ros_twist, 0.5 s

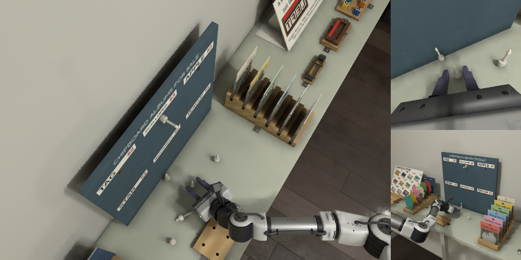R 918 -38 47, 84 -8 -54, -9 -100 0, 33. Base. Camera 736 147 1162, 26 -27 -93, -73 -68 0

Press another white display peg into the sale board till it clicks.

twist: {linear: {x: 0.015, y: -0.001, z: -0.028}, angular: {x: 0.00, y: 0.00, z: 0.00}}
gripper: {position: 0.033}
cmd_vel: {linear: {x: 0.000, y: 0.000}, angular: {z: 0.000}}
